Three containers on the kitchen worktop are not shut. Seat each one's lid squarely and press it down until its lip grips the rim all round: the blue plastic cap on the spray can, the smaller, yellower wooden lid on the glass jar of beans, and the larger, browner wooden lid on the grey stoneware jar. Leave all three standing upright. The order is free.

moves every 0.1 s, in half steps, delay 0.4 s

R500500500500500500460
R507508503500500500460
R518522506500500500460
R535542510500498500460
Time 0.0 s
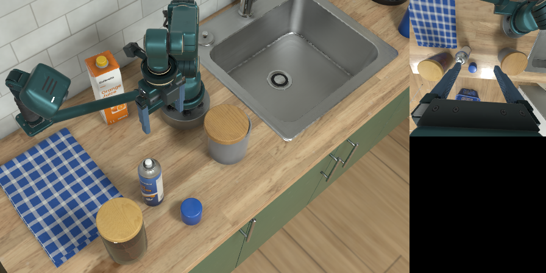C558 R484713396500600500576500564080

R550560513
R562574519500498500500
R568584521500498500500
R571586523
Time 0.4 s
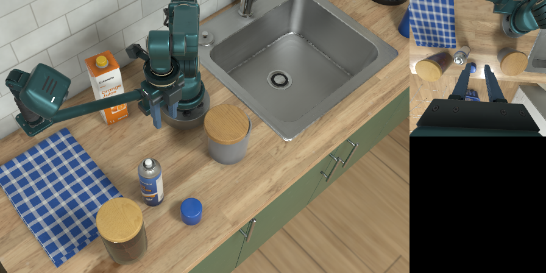C558 R486716396500600500576500564016

R568582521500498500500
R559570517
R546554514500498498500
R529534510
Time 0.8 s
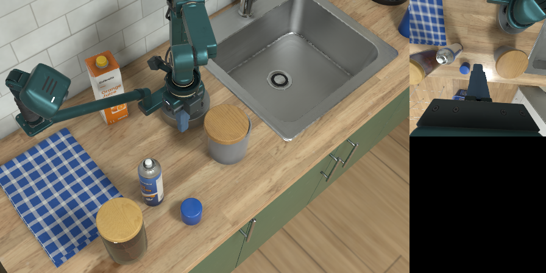C558 R497728400500600500576500566000

R513516505
hold
hold
R500504500
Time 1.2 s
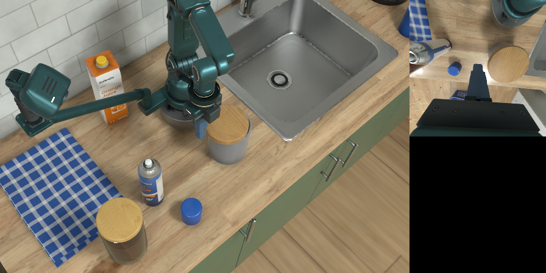C558 R507741403500600500575501566000

R500520502
R500536502
R503546503
R506542507
R513528511
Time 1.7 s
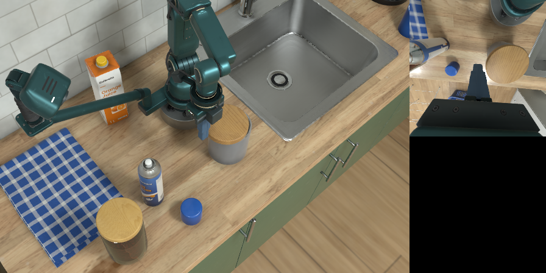C558 R508742403500600500575500566000

R518514514
R520504516
R518500516
R518500516
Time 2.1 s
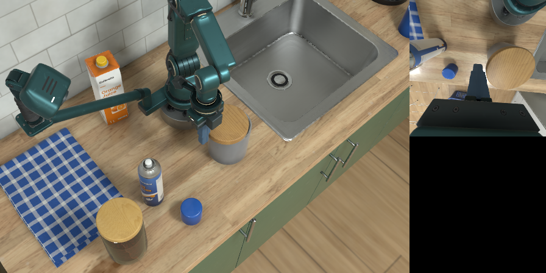C558 R508748404500600500575500566000

R518500516
R513500511
hold
hold
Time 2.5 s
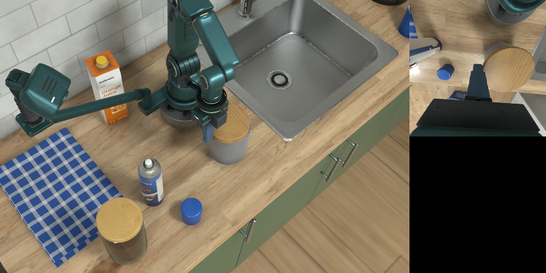C558 R511750406500600499575500566000

hold
R498482498
R498464498
R505456503
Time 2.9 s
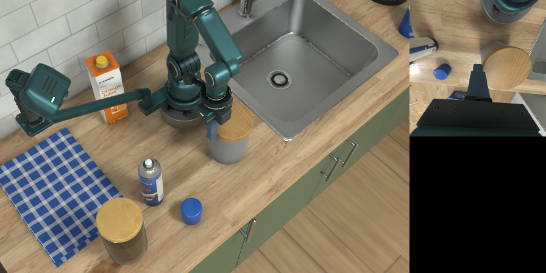C558 R513750408500600499575500566000

R515462513
R535476529
R553488543
R561496550
R556500549
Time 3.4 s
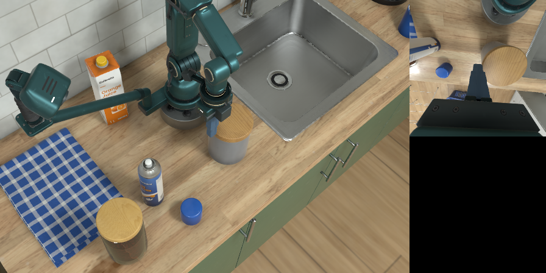C558 R513745408500600500575500566000

R541512534
R523524521
R510530508
R503528503
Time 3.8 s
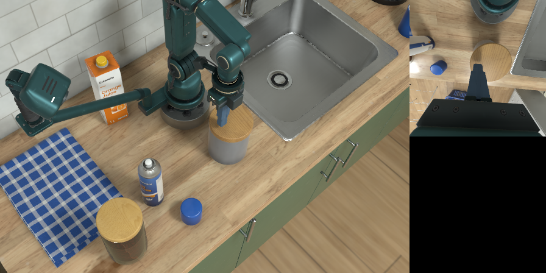C558 R521742415500600499575501566000

R502524502
R500522500
R500516500
R500516500
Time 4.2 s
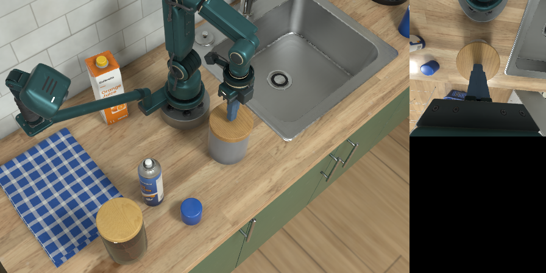C558 R526745419500600500575500566000

hold
R500514500
R500504500
R500492500
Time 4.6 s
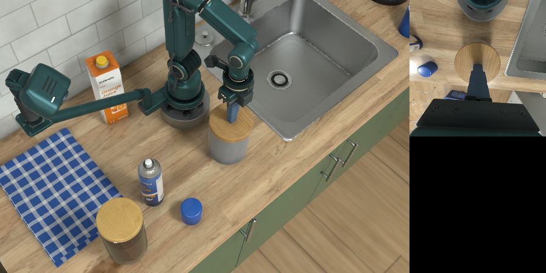C558 R526747419500600500575500566000

R500478500
R500464500
R500470500
hold
R500496500
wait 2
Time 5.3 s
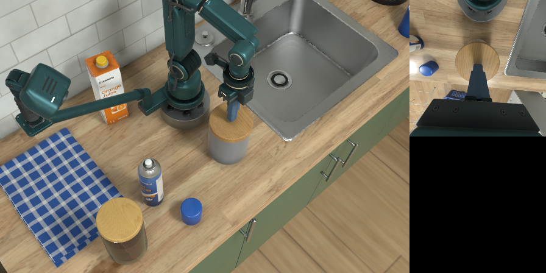C558 R526744419500600500575500566000

R492498481500506500540
R481496461500512500540
R466494430500520500540
R453494410500526500540
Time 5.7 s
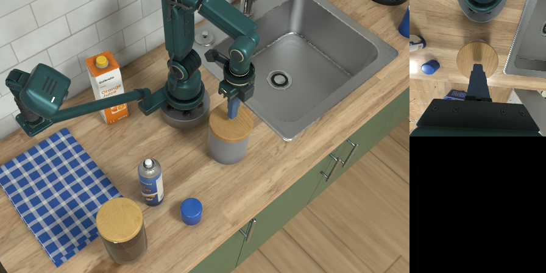C558 R526742419500600500575500566000

R445494394500532500500
R441496386500534502500
R440508382498536502500
R441526384498534502500
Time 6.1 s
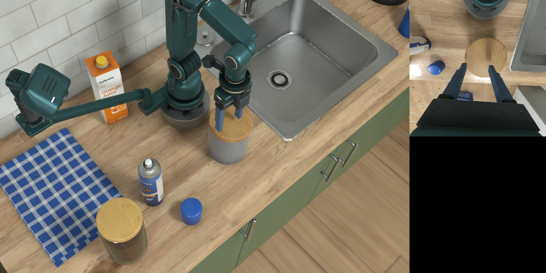C558 R521742410501600500581499559080

R445552392498532500500
R449572401498528500500
R456584414498524500500
R462586424497522503500
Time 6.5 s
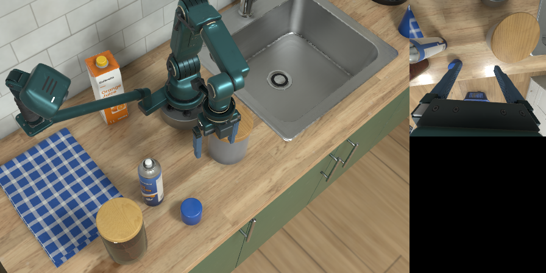C558 R513742392500600501590499543080

R470574441497518503500
R478558456496514501500
R488534474
hold
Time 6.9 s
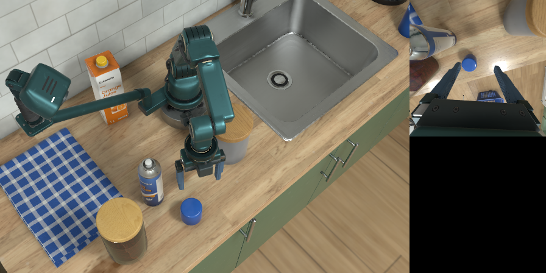C558 R504754376501600501596499528080

hold
hold
hold
R500518500
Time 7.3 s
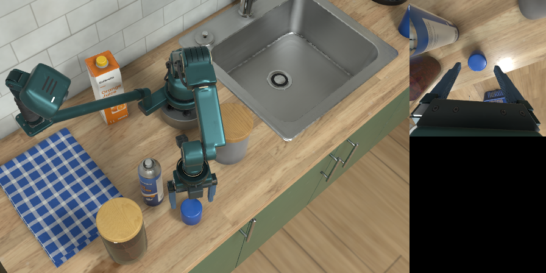C558 R501763369500600500598500520080

R500538500
R500560500
R500568500
R500566500
R500556500
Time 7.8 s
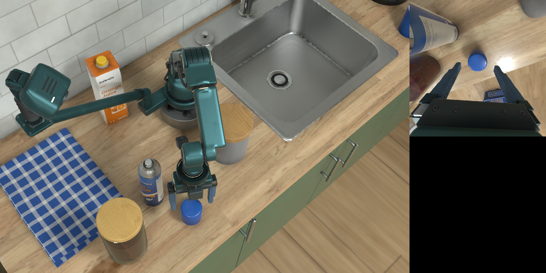C558 R501765368500600499598500520080

R500536500
hold
hold
hold
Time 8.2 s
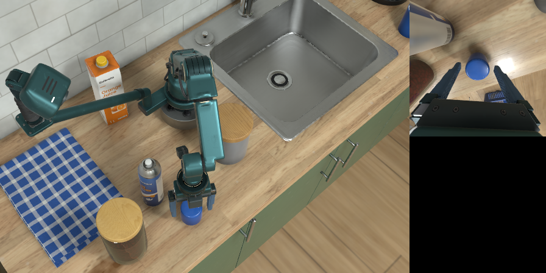C558 R501776368500600500598500520080

R500500500500500500493
hold
R500500500500500500493
hold
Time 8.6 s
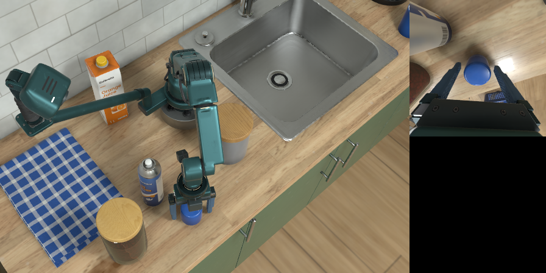C558 R501779368500600500598500520080

R500500500500500500493
hold
R500500500500500500493
hold
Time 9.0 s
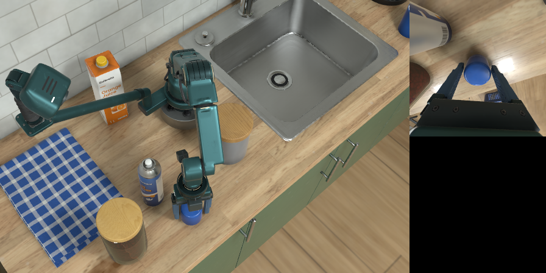C558 R501779368500600500598500520066

R500496500500500500493
R500478500
R498452500
R493418504
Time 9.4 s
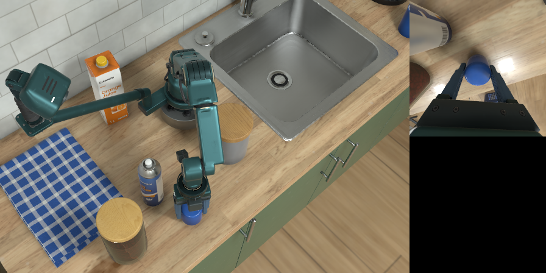C558 R501779368500600500598500520055

R485394507500500500493
R480374511502500500504
R478366511
R478362511502500502500
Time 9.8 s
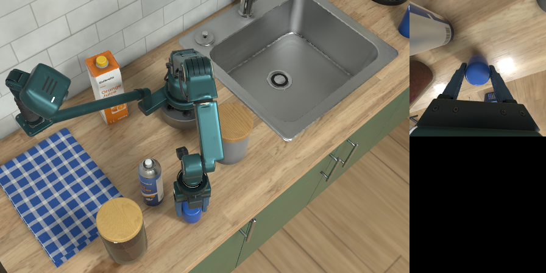C558 R501774368500600500598500520053

R478364513
R476374514
R476384514
R467408518
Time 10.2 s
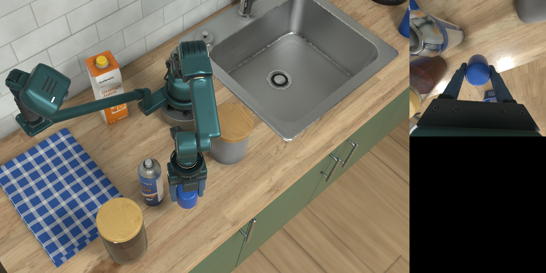C558 R497750370501600500598500520053

R452432525
R434462534
R419486541
R425510540
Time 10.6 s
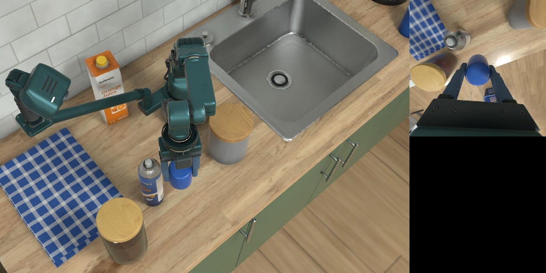C558 R494731372500600500598500520053

R440524532
R466524520
R484514510
hold
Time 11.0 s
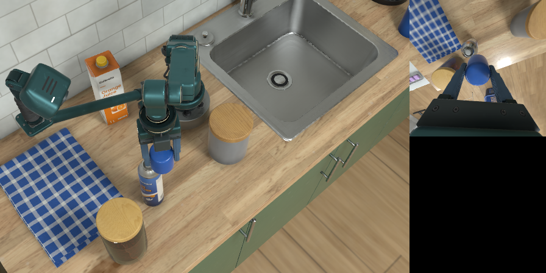C558 R482725378500600500598500520053

hold
R500500498
hold
hold
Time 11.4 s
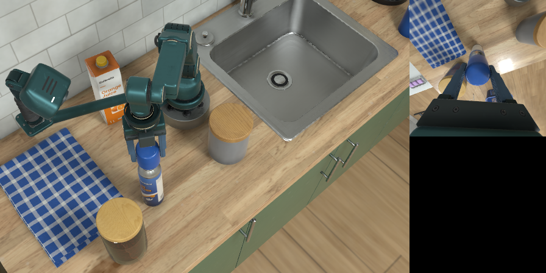C558 R476728381500600500598500520053

R500516500
R500532498
R500544500
R500544500
R500538500
R500532500500500500504
R500526500
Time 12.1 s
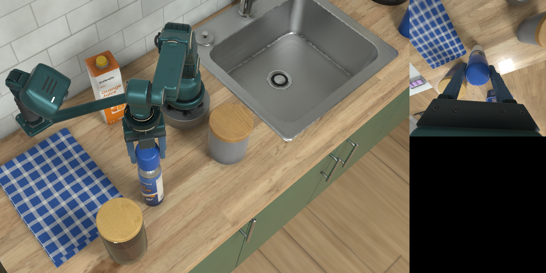C558 R476730381500600500598500520053

R500522500
R500516500500500500504
hold
hold
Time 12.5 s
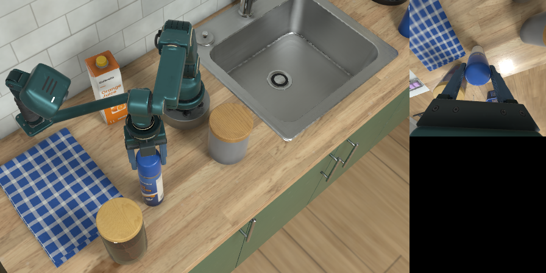C558 R476737381500600500598500520055

hold
hold
hold
R502508500
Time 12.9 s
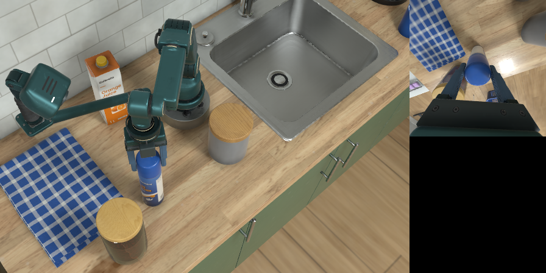C558 R476739381500600500598500520056

R502502500
R502496500
R502492500
R500490500
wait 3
R500504500
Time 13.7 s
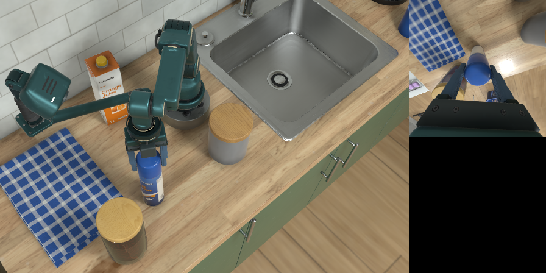C558 R476738381500600500598500520056

R500508500
R500508500
hold
hold
R500502500500500500524
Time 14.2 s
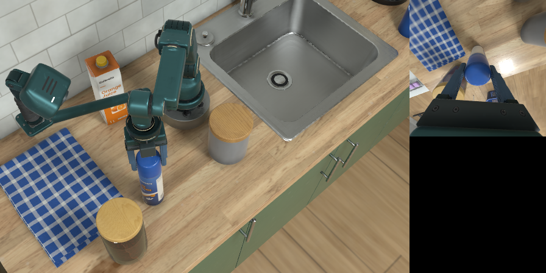C558 R476738381500600500598500520056

hold
hold
hold
R500496500
R500478500
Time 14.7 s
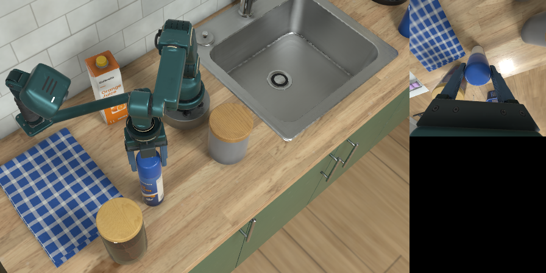C558 R476739381500600500598500520071

R500456500
R499434494
R496422491
R492430483496506501500
R488448476490512502500
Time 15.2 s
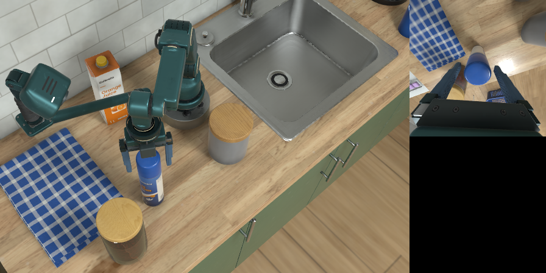C558 R476738381500600500598500520080

R483468461484522504500
R475480446479526505500
R470490433474532504500
R466500424472534504500
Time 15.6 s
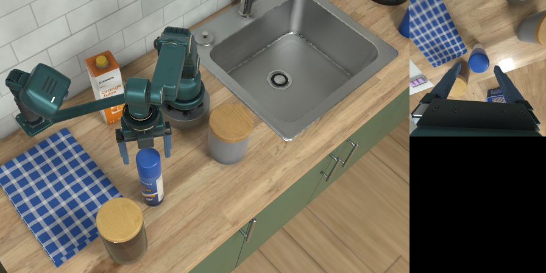C558 R475726379500600499598501520080

R465510420472534502500
R463520418470534503500
R464524422469532501500
R466524424469532501500
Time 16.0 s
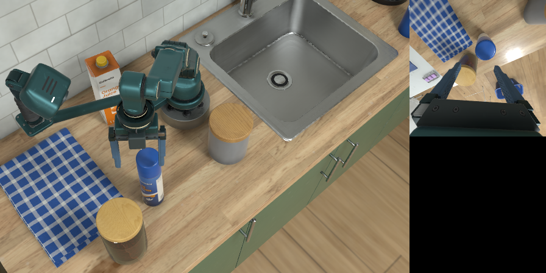C558 R471721369496599486600504503080

R471520435473528500500
R478516448479522499500
R484510467487512499500
hold
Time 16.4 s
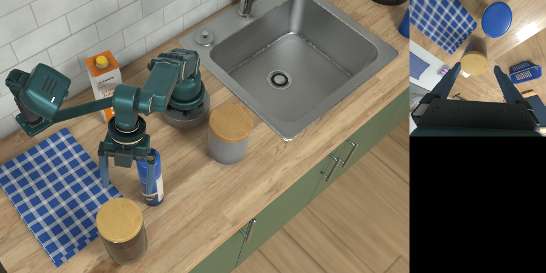C558 R466724357492596473599504484080

hold
hold
hold
R500512500504500499460
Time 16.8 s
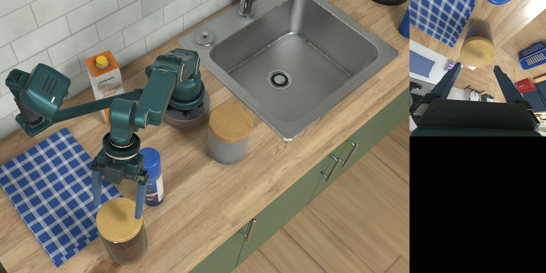C558 R462727348488592462595500470080

R500526500508500498460
R500538500511500495460
R500540500511500495500
R500536500
R500532500506500499460
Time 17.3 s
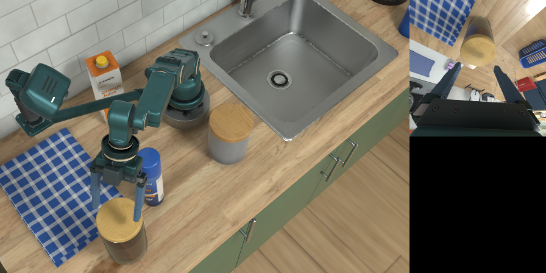C558 R461728347488592462595500470080

R500528500504500499460
R500524500502500500465
R500516500
R500516500
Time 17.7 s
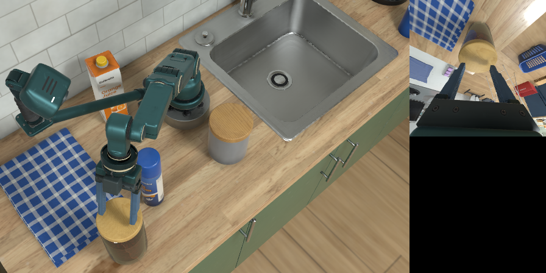C558 R461734347490594468595500470044

hold
R500514500
R500504500
R500492500
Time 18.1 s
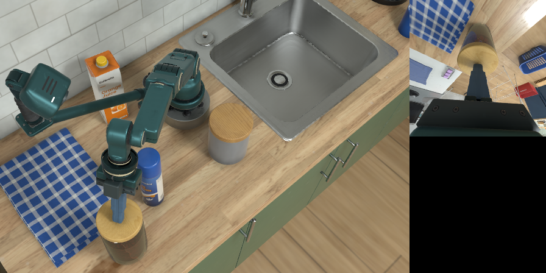C558 R461737347490594468595500470000

R500476500496500501500
R500464498491500504500
R500470500
R500484498
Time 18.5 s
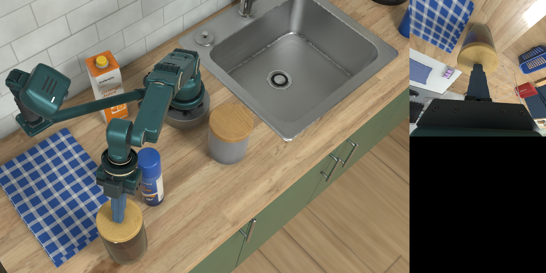C558 R461737347490594468595500470000

R500494500498500500500
hold
hold
hold
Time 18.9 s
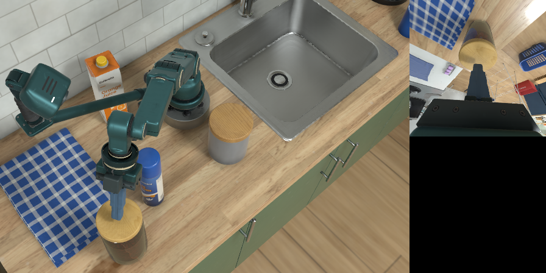C558 R461732347489593465595500470000

R502488508500502500540
R506474515500502500540
R508458527500500500540
R511450532500500500540
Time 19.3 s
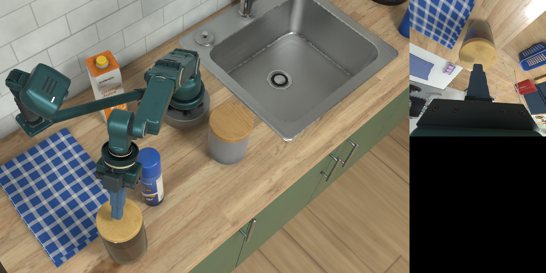C558 R461732347488593464595500470000

R511452532500500500540
R510460524
R506476515
hold
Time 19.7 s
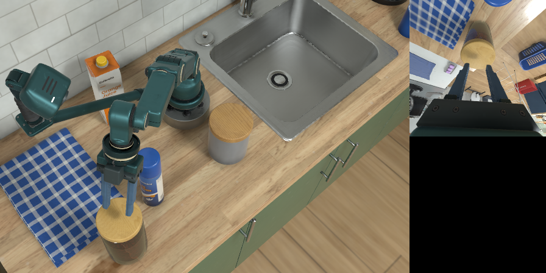C558 R462727350488593464595500469055

hold
hold
hold
hold
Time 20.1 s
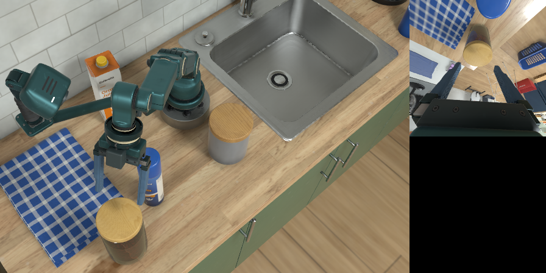C558 R463720354488593464595500469080

hold
hold
hold
hold
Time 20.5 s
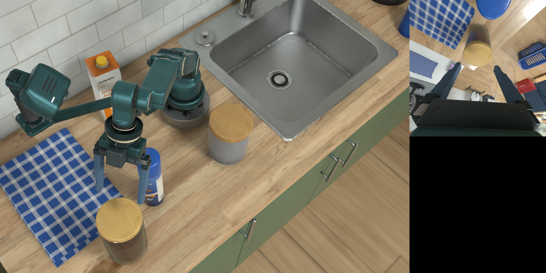C558 R463720354488593464595500469080

hold
hold
hold
hold
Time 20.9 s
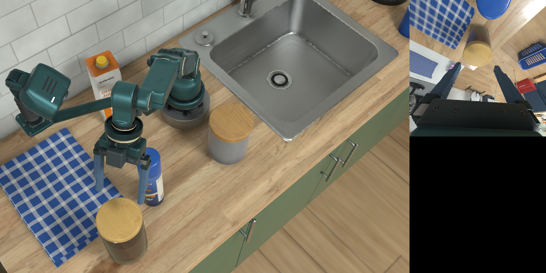C558 R463720354488593464595500469080

done
